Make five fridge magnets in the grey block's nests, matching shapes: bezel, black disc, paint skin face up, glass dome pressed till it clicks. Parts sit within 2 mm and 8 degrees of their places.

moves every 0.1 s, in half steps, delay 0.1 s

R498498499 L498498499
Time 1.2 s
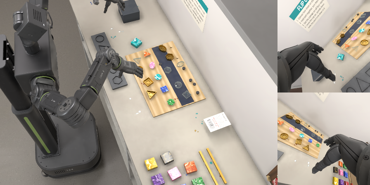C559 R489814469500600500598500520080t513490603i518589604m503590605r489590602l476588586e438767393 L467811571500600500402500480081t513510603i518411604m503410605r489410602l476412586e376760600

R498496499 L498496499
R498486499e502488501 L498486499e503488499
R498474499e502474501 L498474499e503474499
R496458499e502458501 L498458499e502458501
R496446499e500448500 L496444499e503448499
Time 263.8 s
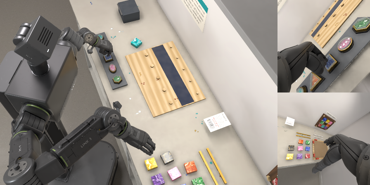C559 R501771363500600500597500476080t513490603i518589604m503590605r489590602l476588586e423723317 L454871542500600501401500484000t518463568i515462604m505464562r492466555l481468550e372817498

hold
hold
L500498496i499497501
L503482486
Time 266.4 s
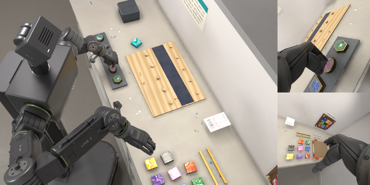C559 R501771363500600500597500476080t513490603i518589604m503590605r489590602l476588586e423723317 L463868519500600500400500508000t518463568i515460604m505464562r492466555l481468550e371816499

L527496425500542500500
L525500428500538500500i500499500e523512519
L520508448500528500500
L514516465498518499500
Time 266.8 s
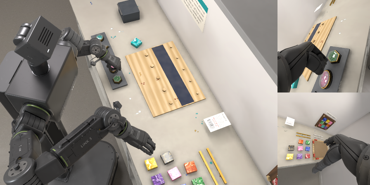C559 R501771363500600500597500476080t513490603i518589604m503590605r489590602l476588586e423723317 L467867507500600500405500530000t518463568i515460604m505464562r492466555l481468550e374818502

L505522482
L501522492
L499522497500502500500
L500520500
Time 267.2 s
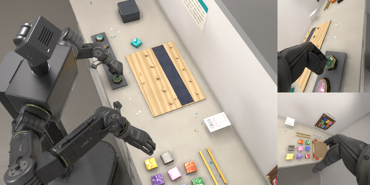C559 R501771363500600500597500476080t513490603i518589604m503590605r489590602l476588586e423723317 L468870504500600500406500535000t518463568i515460604m505464562r492466555l481468550e375819503

L497518501i499497501
hold
Li499496502
hold
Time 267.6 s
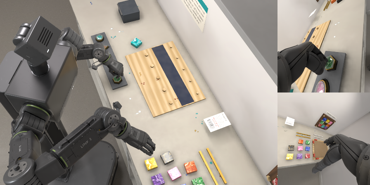C559 R501771363500600500597500476080t513490603i518589604m503590605r489590602l476588586e423723317 L469871504501600500407501536000t518463568i515462603m505464562r492466555l481468550e376819503

Li499497501
hold
L495506502
L495490502i500498501
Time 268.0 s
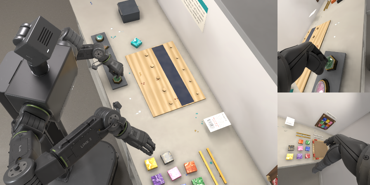C559 R501771363500600500597500476080t513490603i518589604m503590605r489590602l476588586e423723317 L469871504501600500407501536000t518463568i515462603m505464562r492466555l481468550e376819503

L500462506i499497501
L513430511i500498501
L527404519
L543396527e539492577
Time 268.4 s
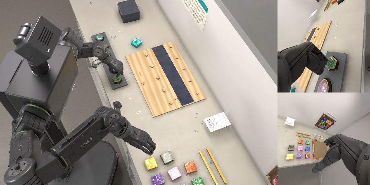C559 R501771363500600500597500476080t513490603i518589604m503590605r489590602l476588586e423723317 L469867505500600500407500536000t518463568i514459605m505464562r492466555l481468550e375818504

L551400530i500501500e550486592
L552408531e557486591
L543424527e552486576
L533442521e542484559
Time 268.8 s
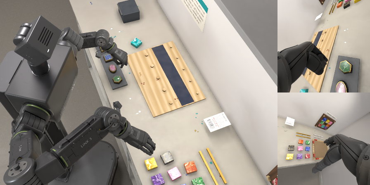C559 R501771363500600500597500476080t513490603i518589604m503590605r489590602l476588586e423723317 L476851509500600500407500536000t518463568i515460605m505464562r492466555l481468550e383817517

L521460512e527484542
hold
hold
hold
